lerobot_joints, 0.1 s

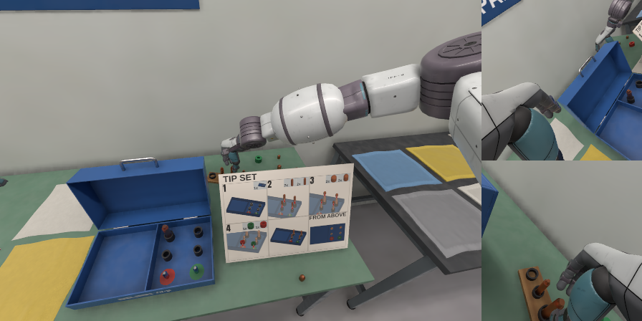R joints 124 35 -125 102 -126 39 -111, 769 -74 109, 0 0 -100, 93 36 0, 34, tips 21 30 153, 30 85 155, 6 85 154. L joints 79 110 -51 125 108 -51 -10, 487 496 357, 1 1 -100, -90 44 -1, 119, tips 22 14 152, 30 -130 154, 6 -130 154. Torso joints 480. Base. Head -10 42. Camera 198 -14 650, 73 -13 -67, -17 -98 0
{"right_j1.pos": 124.2, "right_j2.pos": 35.4, "right_j3.pos": -124.6, "right_j4.pos": 102.4, "right_j5.pos": -126.2, "right_j6.pos": 38.9, "right_j7.pos": -111.0, "right_grip.pos": 29, "right_thumb_x.pos": 20.9, "right_thumb_y.pos": 30.3, "right_thumb_z.pos": 153.5, "right_index_x.pos": 29.5, "right_index_y.pos": 85.2, "right_index_z.pos": 154.7, "right_middle_x.pos": 5.6, "right_middle_y.pos": 85.1, "right_middle_z.pos": 154.1, "left_j1.pos": 78.9, "left_j2.pos": 109.9, "left_j3.pos": -51.4, "left_j4.pos": 124.6, "left_j5.pos": 107.9, "left_j6.pos": -51.5, "left_j7.pos": -10.0, "left_grip.pos": 100, "left_thumb_x.pos": 21.5, "left_thumb_y.pos": 13.7, "left_thumb_z.pos": 151.9, "left_index_x.pos": 29.9, "left_index_y.pos": -129.6, "left_index_z.pos": 153.6, "left_middle_x.pos": 5.8, "left_middle_y.pos": -130.1, "left_middle_z.pos": 154.5, "t1.pos": 479.9, "forward.pos": 0.0, "left.pos": 0.0, "turn_left.pos": 0.0, "pan.pos": -10.0, "tilt.pos": 41.9}

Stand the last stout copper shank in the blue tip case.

{"right_j1.pos": 123.5, "right_j2.pos": 35.3, "right_j3.pos": -124.5, "right_j4.pos": 102.1, "right_j5.pos": -127.0, "right_j6.pos": 38.8, "right_j7.pos": -110.7, "right_grip.pos": 29, "right_thumb_x.pos": 21.0, "right_thumb_y.pos": 30.3, "right_thumb_z.pos": 153.5, "right_index_x.pos": 29.5, "right_index_y.pos": 85.3, "right_index_z.pos": 154.7, "right_middle_x.pos": 5.5, "right_middle_y.pos": 85.1, "right_middle_z.pos": 154.1, "left_j1.pos": 78.9, "left_j2.pos": 109.9, "left_j3.pos": -51.5, "left_j4.pos": 124.6, "left_j5.pos": 107.9, "left_j6.pos": -51.5, "left_j7.pos": -10.1, "left_grip.pos": 100, "left_thumb_x.pos": 21.5, "left_thumb_y.pos": 13.7, "left_thumb_z.pos": 151.9, "left_index_x.pos": 29.9, "left_index_y.pos": -129.6, "left_index_z.pos": 153.6, "left_middle_x.pos": 5.8, "left_middle_y.pos": -130.1, "left_middle_z.pos": 154.5, "t1.pos": 479.9, "forward.pos": 0.0, "left.pos": 0.0, "turn_left.pos": 0.0, "pan.pos": -9.9, "tilt.pos": 41.9}
